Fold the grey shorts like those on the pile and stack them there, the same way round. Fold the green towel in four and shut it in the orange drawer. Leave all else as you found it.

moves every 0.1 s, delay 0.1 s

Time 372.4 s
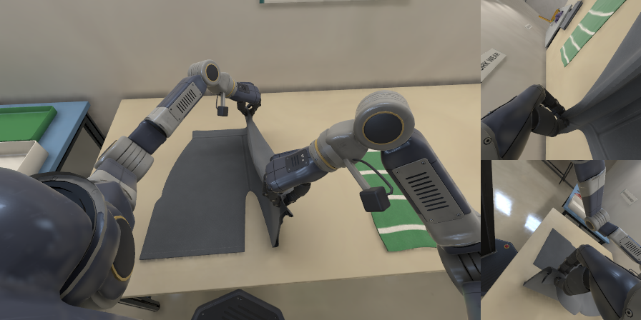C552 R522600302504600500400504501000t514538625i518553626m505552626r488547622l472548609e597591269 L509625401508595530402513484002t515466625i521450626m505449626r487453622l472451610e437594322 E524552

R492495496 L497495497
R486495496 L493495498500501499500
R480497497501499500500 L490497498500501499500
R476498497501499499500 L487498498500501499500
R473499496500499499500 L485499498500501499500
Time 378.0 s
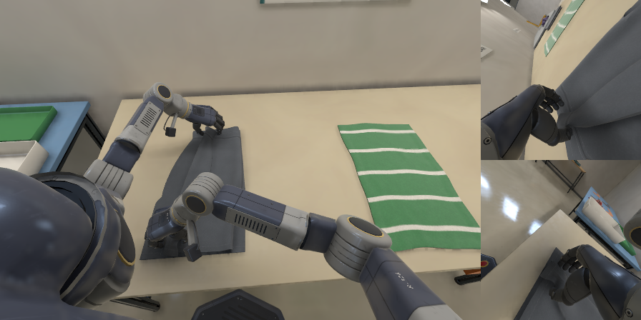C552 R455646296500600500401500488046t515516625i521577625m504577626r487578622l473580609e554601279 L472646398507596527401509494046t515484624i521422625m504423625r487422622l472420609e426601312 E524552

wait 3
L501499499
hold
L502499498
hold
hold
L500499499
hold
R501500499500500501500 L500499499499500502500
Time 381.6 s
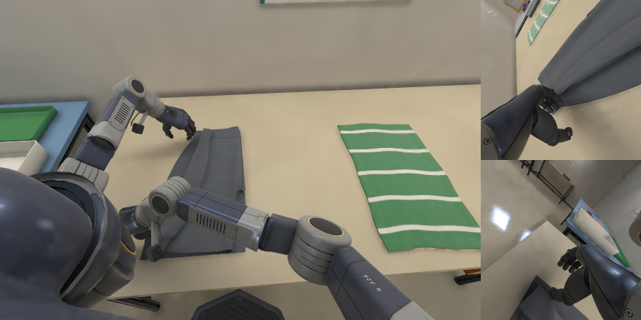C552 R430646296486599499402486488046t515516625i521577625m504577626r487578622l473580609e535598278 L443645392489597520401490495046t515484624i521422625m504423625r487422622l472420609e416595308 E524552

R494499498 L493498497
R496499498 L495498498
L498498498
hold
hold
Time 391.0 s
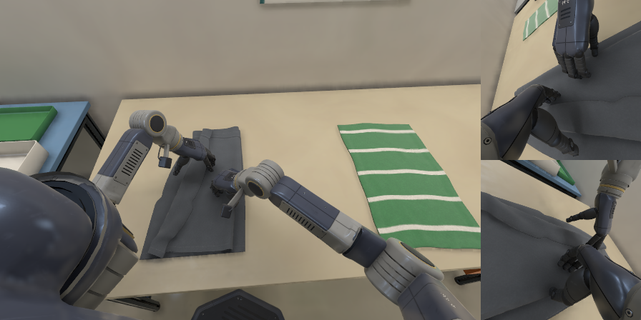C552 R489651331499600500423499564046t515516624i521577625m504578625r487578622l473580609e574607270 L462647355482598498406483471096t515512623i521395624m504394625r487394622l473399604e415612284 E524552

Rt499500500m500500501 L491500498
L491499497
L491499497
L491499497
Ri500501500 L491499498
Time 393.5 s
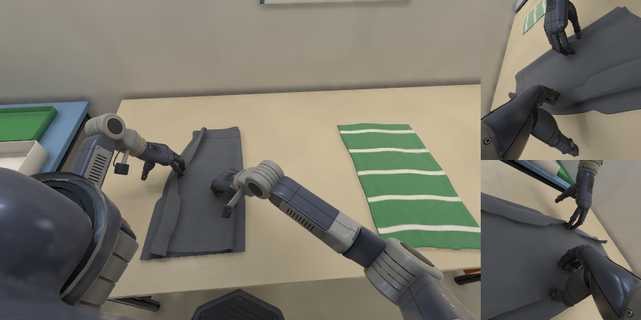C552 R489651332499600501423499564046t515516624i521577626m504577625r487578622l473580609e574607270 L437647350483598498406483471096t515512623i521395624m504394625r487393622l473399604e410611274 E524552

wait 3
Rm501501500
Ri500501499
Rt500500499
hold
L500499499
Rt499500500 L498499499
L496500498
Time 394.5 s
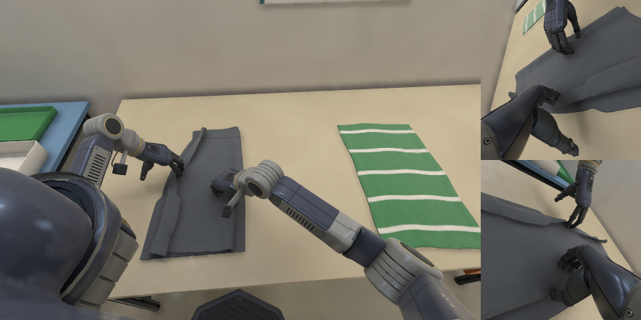C552 R489651332499600500423499564046t515516624i521578625m505577625r487578622l473580609e574607270 L436647350483598498406483471096t515512623i521395624m504394625r487393622l473399604e410611274 E524552

Ri500500501m499501501 L494500497
L493499496
L491499495
L490499494
L490499494
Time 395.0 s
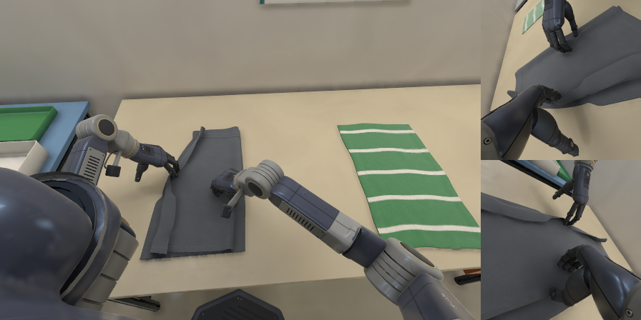C552 R489651332499600501423499564046t515516624i521577626m504577625r487578622l473580609e574607270 L432647349483598498406483471096t515512623i521395624m504394625r487393622l473399604e409611272 E524552

L490499494
Ri500499500 L491499493
L492499492
Rm500501500 L493499491
L493499491
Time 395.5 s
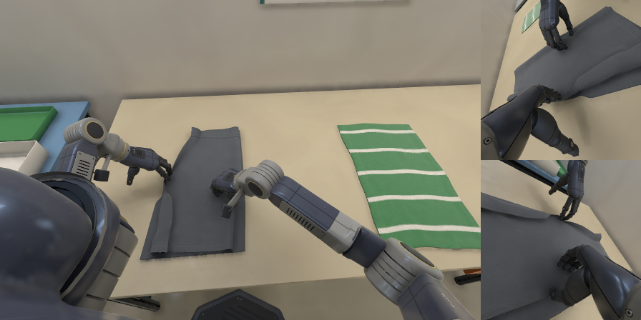C552 R489651332499600501423499564046t515516624i521577626m504577625r487578622l473580609e574607270 L427647345483598498406483471096t515512623i521395624m504394625r487393622l473399604e409611269 E524552

L494499492e497499493
Ri500500499 L495500493
Rt500501501 L496500494
hold
L500499497
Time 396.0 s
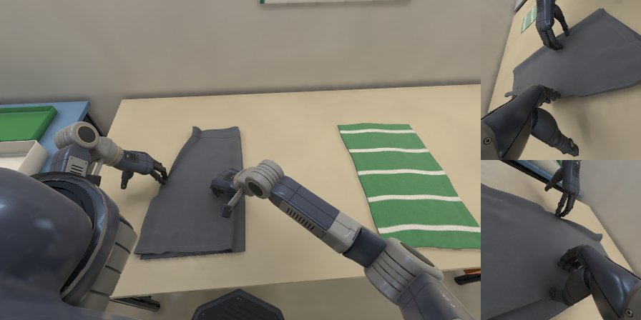C552 R489651332499600500423499564046t515516625i521577625m504577625r487578622l473580609e574607270 L424647342483598498406483471096t515512623i521395624m504394625r487393622l473399604e408611265 E524552

Ri500500501
hold
hold
R501498499500501500500t499498499i500502500m501503500r500502500l500502500 L500495501500499500500t500490501i500506501m500507500r500506500l499506503
R501495499t499497499i500503500 L500489503500497500500t500484501i500512501m500513500r500512500l500511505
R501489500500501500500m500503500 L501482505501496500500t500485501i500513501m500513501l500512504
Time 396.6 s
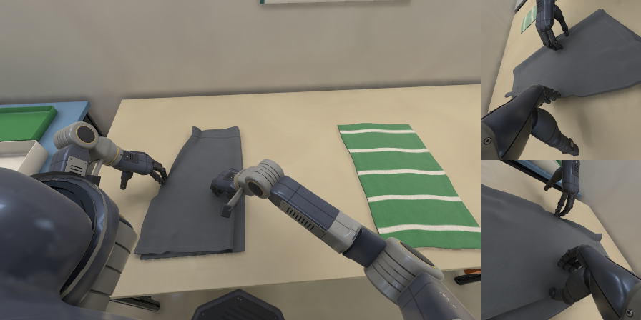C552 R490650332499600500423499564046t515517625i521578626m504578625r487578622l473580609e574607270 L424646342483598498406483470096t515510624i521396625m504395625r487395622l473400605e408611265 E524552

R500484501500502500500t500499500i500501500m499500500e501492507 L503478507502494499500t500487500i500511500m500513500r500511500l500512502
R500481502500504500500 L504479512502491498500t500488500i500511500m500512500r500511500l500504500
R501481503500505500500m500499500 L506482517501488497500t500494500i500510500m500512500r500511500l500501499
R503482506500507500500i500499500 L509486519501486496500t500495500i500504500m500505500r500510500l500502499
R504485509500510500500 L512490520502485496500i500504500m500504500r500505500
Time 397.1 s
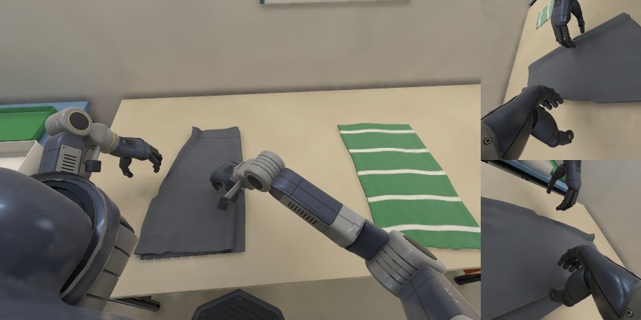C552 R490642333499600500427499569050t514514624i521580626m504580625r487580622l473582609e574604273 L425636348486599497411486456056t515488624i521416626m504417625r487414622l473415609e406609270 E524552

R506486511500511500500 L516492522503485496500t500494500m500501500r500503500
R508487513500510499500 L520493524502486497500t500499500m500502500e503499514
R509489515500509499500 L522494525502487497500t500493499i500504499m500503499e503498516
R510490516500509500500 L523495525502487497500t500502500i500501500m500501500e505500517
R511492517500508500500 L524496524502488496500e507501517
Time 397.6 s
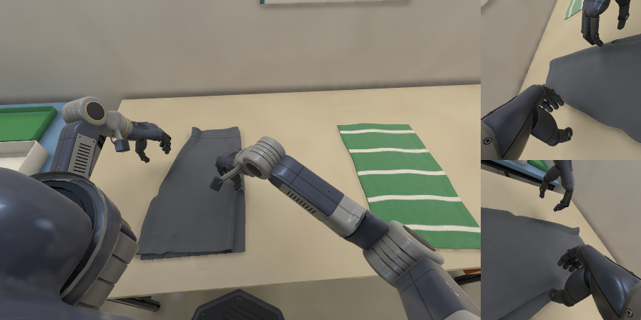C552 R493635340500600500441500581050t514514624i521579626m504580625r487580622l473582609e573601276 L435632361493600498426493433047t515484624i521421625m504421625r487420622l473419609e408609277 E524552

R511493517500507500500 L523496524502489497500e507500517
R509494514500506500500 L521497521502491498500e506499516
R508496512500505500500 L518498518502493498500
R506497509501504500500 L513499513502495498500
R504498505501503500500 L509499508501496499500
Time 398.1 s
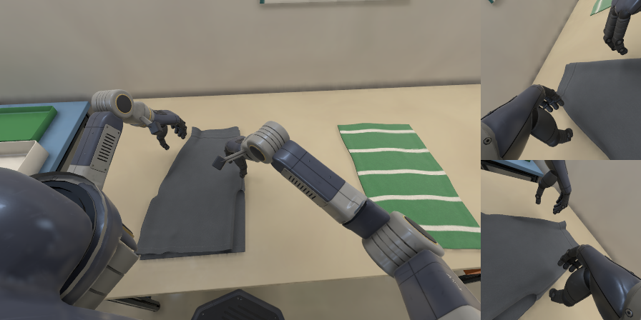C552 R498632349500600499453501588050t514514624i521579626m504580625r487580622l473582609e572597279 L447631374499600499440499420050t515486624i521421626m504421625r487420622l473419609e412608286 E524552

L505499502
R501499499
R501499499
hold
hold
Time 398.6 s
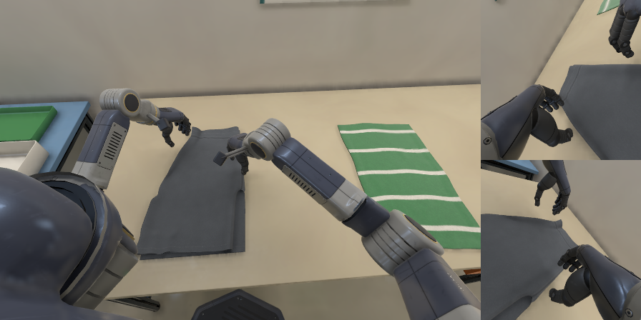C552 R499631351500600500455500589050t514514624i521579626m504580625r487580622l473582609e572597279 L449631377500600500443500418050t515486624i521421626m504421625r487420622l473419609e413608288 E524552

L501499499
hold
R502499498 L502499500 B500500502
R504499498500501500500 L505499500500501500500 B500500504
R506500498 L507499500 B500501505
R507500498500502500500 L508499500500501500500 B501501506
R508500498 L510499501500502500500 B501501508
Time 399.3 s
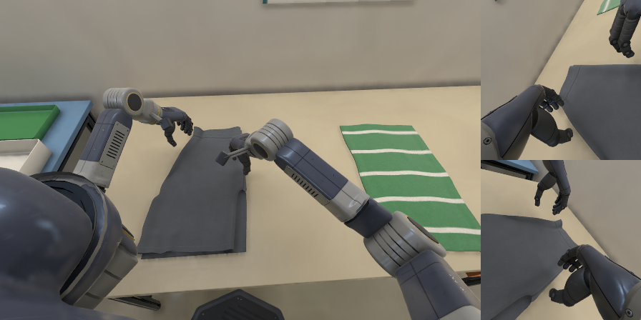C552 R501632351500600500456500590050t514514624i521579626m504580625r487580622l473582609e573597279 L451631377500600500442500418050t515486624i521421626m504421625r487420622l473419609e413608289 E524552

R510499498500502500500 L512499501500503500500 B501500511
R512499497500502500500 L514499501 B501501512
R513499496500503500500 L516499501501502500500 B501501513
R514499496500503500500e509500496 L517499501501503500500 B500501515
R515499496500503500500 L518500501500504500500 B501501516
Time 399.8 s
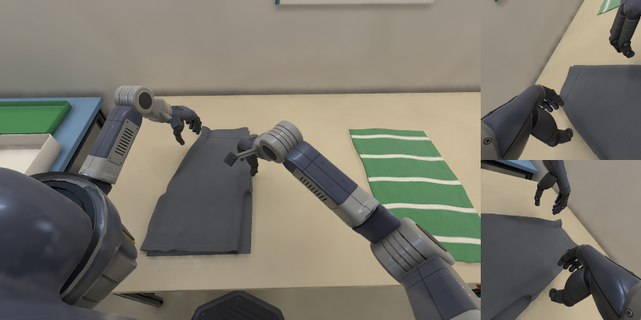C552 R507632350500600500461500592050t514514624i521579626m504580625r487580622l473582609e576599276 L459631379500600500438500421050t515486624i521421626m504421625r487420622l473419609e415608293 E524552

R516499496500503500500 L520499501500504500500 B501501517
R517500496500504500500 L522499502500504500500 B501501518
R519499495500504500500 L523499502500504500500 B501502520
R519499493500504500500 L524499501500504500500e504495512 B502502521
R519500493500504500500 L524499501501504500500 B502502521
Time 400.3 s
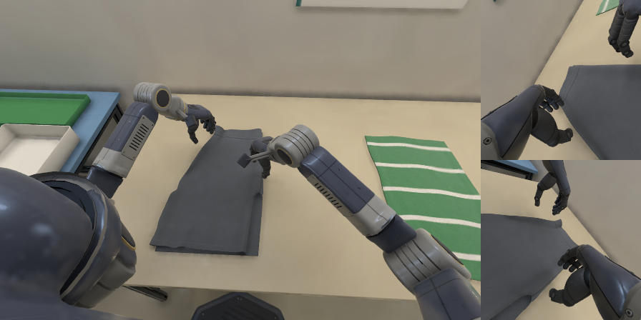C552 R517632348499600500467500594050t514514624i521579626m504580625r487580622l473582609e581601272 L470631380500600500432500426050t515486624i521421626m504421625r487420622l473419609e418607298 E524552

R521500494500505500500 L525499500501504500500 B501502522
R522499493500505500500 L527499499500504500500 B501502523
R521499492500504499500 L527498499500505500500 B501501523
R521499492500504499500e511502490 L527498499500505499500 B502501523
R521500491500505500500e511503489 L527499498500504499500 B502502524
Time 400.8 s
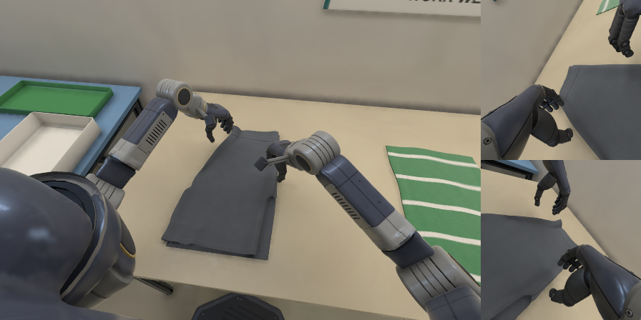C552 R528632345500600500475500597050t514514624i521579626m504580625r487580622l473582609e587604265 L485631381500600500426500433050t515486624i521421626m504421625r487420622l473419609e422605305 E524552

R521500491500505500500 L528500498500504500500 B501502524
R520499491500505500500 L527500498500505500500 B501502523
R520499490500505500500 L526498496501505500500 B502502523
R521500490499504500500 L527498496501505500500 B502502523
R520500490500504500500 L527500497500505500500e511494512 B501502523
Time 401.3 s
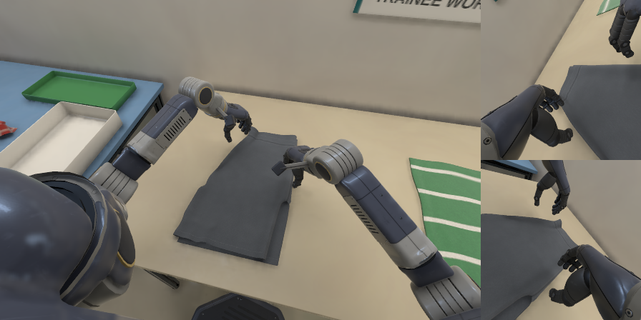C552 R540631340500600500485500599050t514514624i521579626m504580625r487580622l473582609e592607258 L499631380500600500421500439050t515486624i521421626m504421625r487420622l473419609e429603311 E524552

R519499490500505500500 L525499496500504500500e510493511 B501502522
R518499490500504500500 L524499494500504500500 B501501522
R517499490500504500500 L523499495500504499500 B501501521
R516500490500504500500 L523499495500504499500 B501502520
R515499490500504500500 L521499495501504500500 B502502519
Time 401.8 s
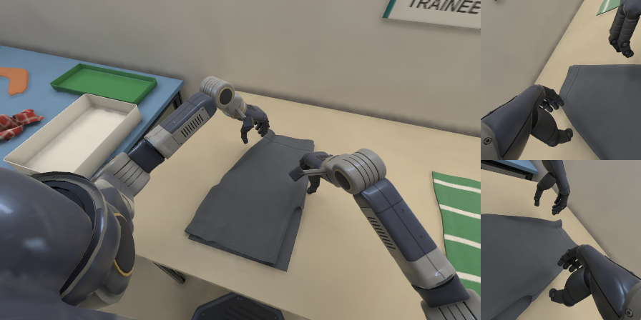C552 R550632335499600500493500600050t514514624i521579626m504580625r487580622l473582609e594611250 L513631379500600500416500446050t515486624i521421626m504421625r487420622l473419609e434601317 E524552

R514500491499503500500e505501490 L519500495501503500500 B502501517
R514500492500503499500e505500491 L518499495500503500500 B501501516
R513499492500503499500 L517499495500503500500 B501501515
R510499491500503500500 L515498495500503500500 B501501514
R509499492 L513499496500502500500 B500501512
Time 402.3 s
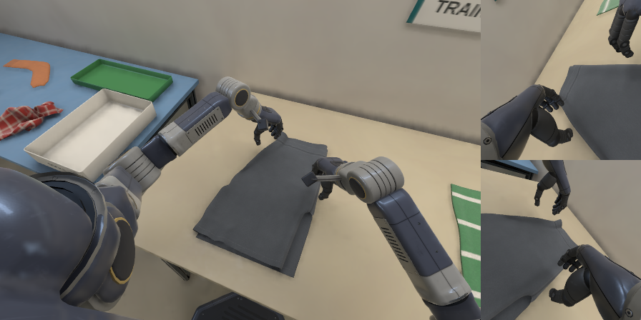C552 R557632331500600500499500600050t514514624i521579626m504580625r487580622l473582609e596612244 L523631376500600500413500452050t515486624i521421626m504421625r487420622l473419609e440599320 E524552

R508500494500502500500 L511499496500502500500 B500501510
R506499495500502500500 L509499496 B501501509
R505500495 L508500497501501500500 B501500508
R505500496500501500500 L506500498501501500500 B500500506
R503499497 L504499497500501500500 B500500504
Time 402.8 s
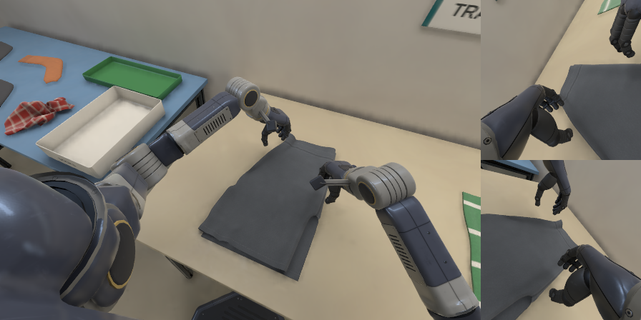C552 R561632328500600500502500600050t514514624i521579626m504580625r487580622l473582609e596614240 L529631375500600500411500454050t515486624i521421626m504421625r487420622l473419609e444599321 E524552

L502499497
hold
R500500499
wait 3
E493500
E471500
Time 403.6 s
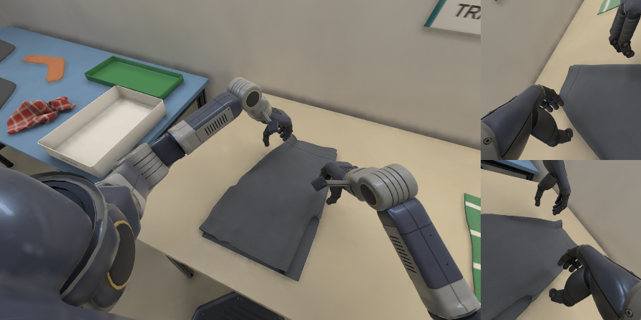C552 R561632328500600500503500600050t514514624i521579626m504580625r487580622l473582609e595614239 L530631375500600500411500455050t515486624i521421626m504421625r487420622l473419609e444598321 E524552

E442500
E420500
E418500
E438500
hold
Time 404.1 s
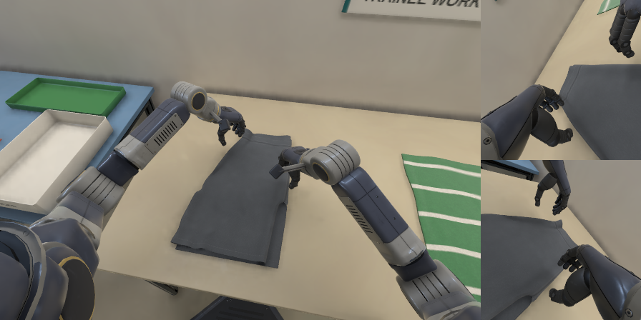C552 R530632341500600500473500596050t514514624i521579626m504580625r487580622l473582609e589614267 L486631377500600500428500431050t515486624i521421626m504421625r487420622l473419609e420598301 E507552

hold
hold
hold
hold
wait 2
B504500500
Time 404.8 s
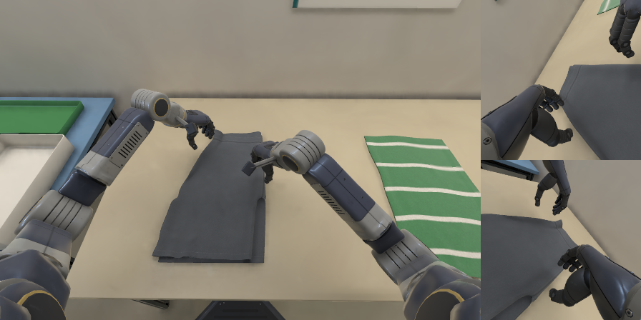C552 R517632344500600500462500593050t514514624i521579626m504580625r487580622l473582609e584614277 L469631374500600500437500423050t515486624i521421626m504421625r487420622l473419609e412598290 E500552

B514500500
B522500500
B522500500
B514500500
hold
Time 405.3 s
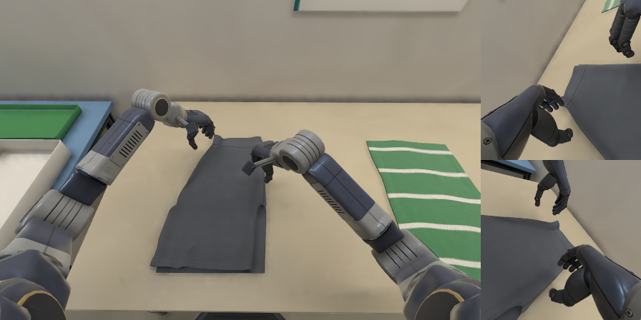C552 R517632344500600500462500593050t514514624i521579626m504580625r487580622l473582609e584614277 L469632374500600500437500423050t515486624i521421626m504421625r487420622l473419609e412598290 E500552

hold
hold
hold
hold
hold
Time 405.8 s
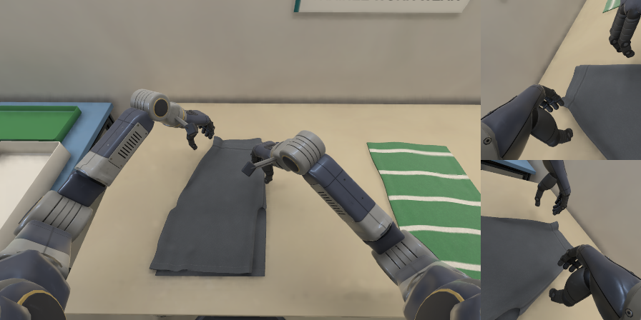C552 R517631344500600500462500592050t514514624i521579626m504580625r487580622l473582609e584614278 L469631374500600500437500423050t515486624i521421626m504421625r487420622l473419609e412599291 E500552

hold
hold
hold
R500499502 L501499500
R500500506 L503500502
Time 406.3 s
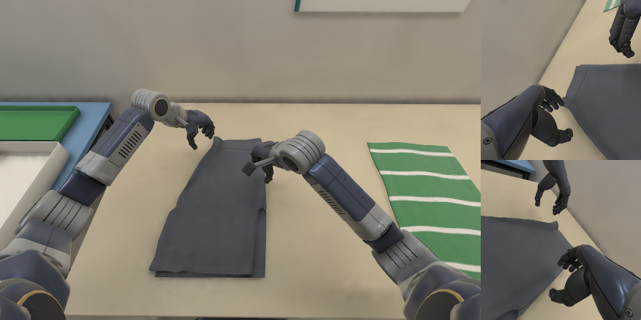C552 R517632344500600500462500592050t514514624i521579626m504580625r487580622l473582609e584614277 L469631374500600500437500423050t515486624i521421626m504421625r487420622l473419609e412598291 E500552

R500500509 L505500503500499500500
R500500511499499500500 L506499504499498500500
R500499515 L507499505499498500500
R499500520500499501500 L509500506499498500500
R499501524499499501500 L511501507499497500500
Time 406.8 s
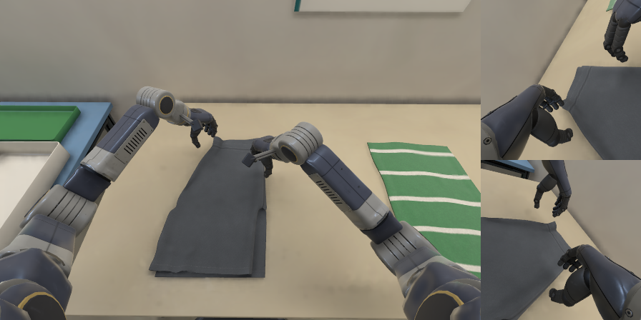C552 R517632350500600499461501592050t514514624i521579626m504580625r487580622l473582609e583612281 L471631376500600499438499421050t515486624i521421626m504421625r487420622l473419609e414597293 E500552

R499502527499499500500 L512501508499496500500
R500502528499498500500 L513502509499496500500
R500503528 L513503510499496500500
R499503529499499501500e494485519 L512504510499495500500
R498504528498498501500e493484519 L511505509499495499500
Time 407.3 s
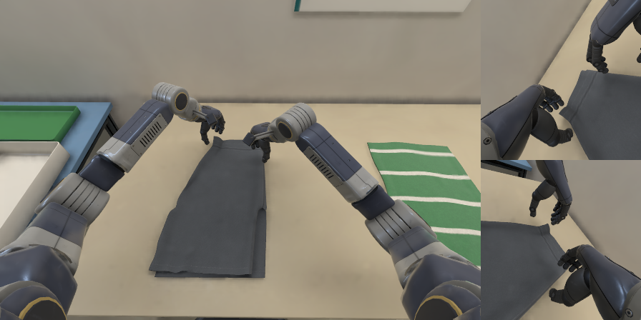C552 R516633365499600496459503591050t514514624i521579626m504580625r487580622l473582609e580605290 L478633381500600496444497417050t515486624i521421626m504421625r487420622l473419609e420595298 E500552

R499505528499498500500e489485518 L511506509499495499500
R499507528499498500500e487486517 L510508510498495500500
R498509528499498501500 L508509510498495500500
R498511527499499501500 L507511509499495500500
R497514523 L505514508499497500500
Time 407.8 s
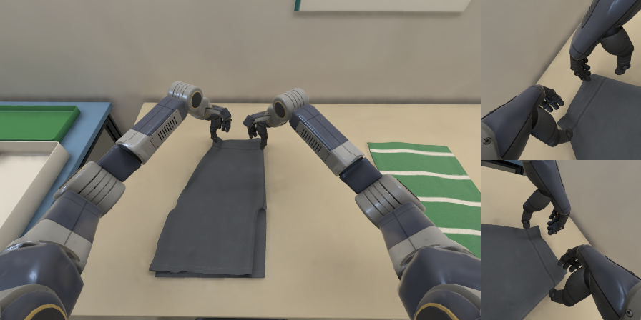C552 R515637381499600492455506589050t514514624i521579626m504580625r487580622l473582609e574597300 L483637387501600492452494412050t515486624i521421626m504421625r487420622l473419609e428592303 E500552

R497517519 L503517507500499500500
R498518513 L501518505
R499518507 L501518502
R500516502 L499516500
R500514498 L498513498
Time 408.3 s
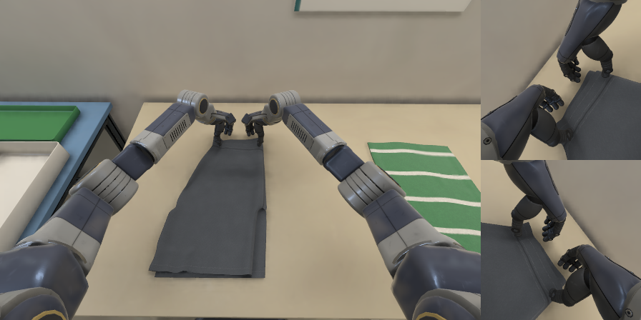C552 R514647391498600491455507589050t514514624i521579626m504580625r487580622l473582609e566594305 L485647391501600491455493411050t515486624i521421626m504421625r487420622l473419609e434593304 E500552

R500509498500499500500 L498509498
R501506499 L498506499
Rt501500500
hold
hold
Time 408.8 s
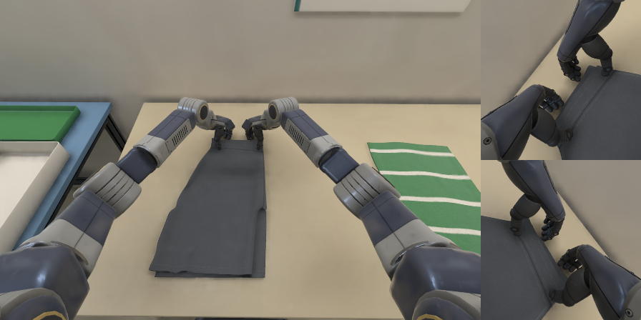C552 R514651392498600491454507589050t515514624i521579626m504579625r487580622l473582609e564595305 L484651391502600492455493411050t515486624i521421626m504421625r487420622l473419609e435594304 E500552

Rt500501500i500499500m500500501r500499500 Lt499499500i500501500m500501500r500501500l500502500
R500502498t500505500i500495500m500496501r500495500l500496500 L500501498t499495500i500505500m500505500r500505500l500506500
hold
R501502497t500505500i500494500m500495500r500495500l500496500 Lt500495500i500506500m500505500r500506500l500506500
R501502497t500505500i500494500m500495500r500495500l500496500 Lt500495500i500506500m500505500r500506500l500506500
Ri500494500m500495500r500495500l500496500 L500500499i500506500m500505500r500506500l500505500
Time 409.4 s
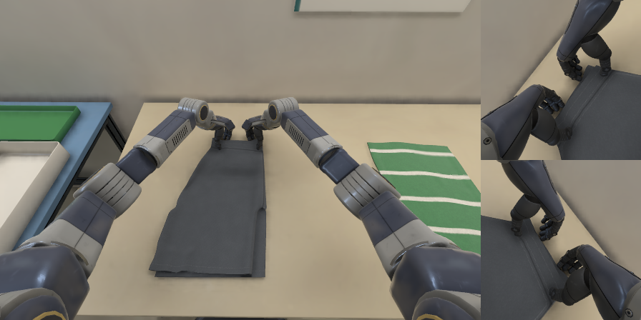C552 R514651392498600492454507589042t515517625i521573626m504575625r487574622l473577609e564595305 L484652391501600492455493411041t515483625i521427626m504427625r487426622l473426609e435594304 E500552

Rt500505500i500494500m500495500r500495500l500496500 Lt500495500i500506500m500505500r500506500l500505500
Rt500506500i500494500m500495500r500495500l500496500 Lt500494499i500507499m500505500r500506500l500505500
Ri500493500m500495500r500495500l500496500 Li500507499m500505500r500506500l500505500
Rt500507499i500493499m500495500r500495500l500496500 Lt500494500i500507500m500505500r500506499l500504500
Rt500508499i500493499m500495500r500495500l500495500 Lt500495500m500505500r500506499l500504500
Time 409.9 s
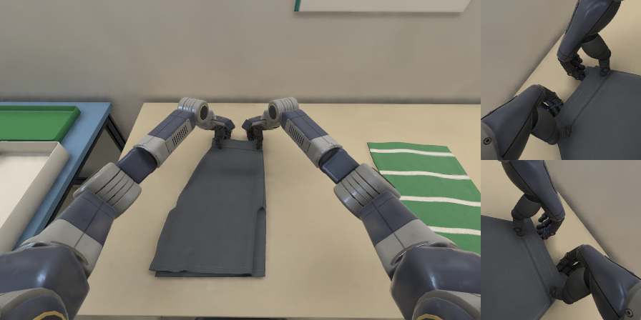C552 R514651392498600491454507589031t515519625i521565626m504567625r487566622l473571609e564595305 L484652391501600491455493411029t515479624i521436625m504435625r487436622l473434609e434594304 E500552

Ri500493500m500495500r500495500l500495500 Lt500495500i500505500m500505500r500506500l500504500
Ri500495500m500495500r500495500l500495500 Lt500493500i500507500m500505500l500504500
Rt500501500i500494500m500495500r500495500l500494500 Lt500493500i500507500m500505500r500505500l500504500
Ri500492500m500494500r500495500l500494500 Lt500492500i500508499m500505500r500506500l500504500
Rm500494500r500495500l500494500 Lt500497499i500509498m500506499r500506500l500504500
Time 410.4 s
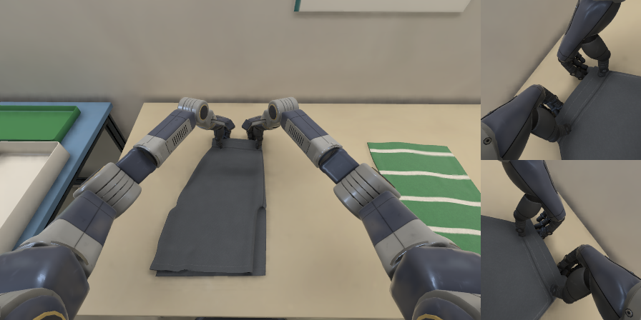C552 R514651392498600491454507589022t515522625i521558626m504560626r487559622l472564609e564595305 L484651391501600492455493411020t515476625i521441627m504441626r487443622l472440609e435594304 E500552

Ri500491498m500494500r500495500l500494500 Lt500497499i500509498m500506499r500506500l500504500
Ri500492497m500494499r500494500l500494500 Lm500506500r500506500l500504500
Rm500493499r500494500l500494500 Li499506499m500505500l500505500
Rr500494500l500494500 Lm500505500l500505500
Rt500506500i499499500l501495500 Lt500493499i499501500m500501499l500505500
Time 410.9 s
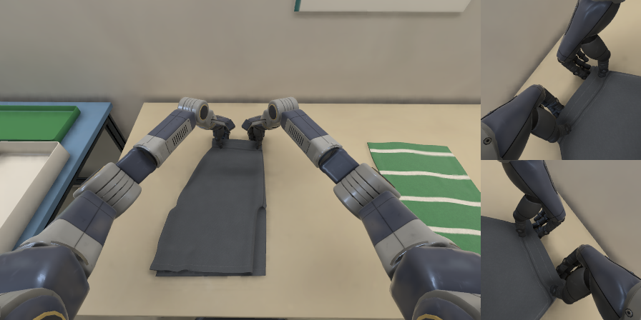C552 R513651392498600491454507589014t515521625i522549625m504551626r487550622l472553610e564595305 L484651391501600492455493411011t515476625i521450625m504449626r487452622l472447609e435594304 E500552

Rt501518496i498495498m500497497 Lt501480495i499507497m501504497
Rt502531491i498488495m500493496 Lt502469490i499513494m501507496
Rt503537487i498483492m501490495 Lt503466487i498516492m501509496
hold
Rt502530488i498483492m501491496 Lm500508496
